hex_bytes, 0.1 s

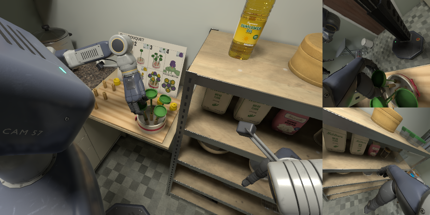R 274 414 180, -3 99 17, 86 -6 51, 96, tips 15 -12 123, 21 106 124, 4 106 125, -13 107 122, -28 104 102. L -70 487 478, 31 92 22, -4 -22 97, 50, tips 15 -14 125, 24 -79 125, 6 -79 125, -10 -42 56, -22 -41 51. Base. Camera 699, 2 72 69, 100 -3 0

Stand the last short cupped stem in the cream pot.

8008008008008008000008008008008008008008008008008008008008008008008087FA822800800800A18800800800800800800800800800800800800800800800800800800
